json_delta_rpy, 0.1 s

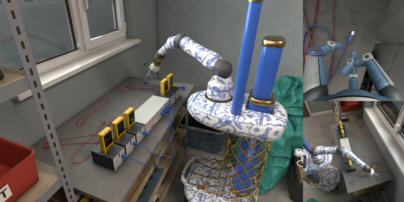R 704 -332 829, 49 -11 -87, -9 -99 7, 26, tips 0 -37 142, -18 -10 95, -4 3 144. Base. Camera -124 1176 1501, 42 -78 -47, -89 -46 -4

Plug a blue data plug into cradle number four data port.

{"arm": {"position": {"x": 7.1, "y": -0.6, "z": -6.2}}}
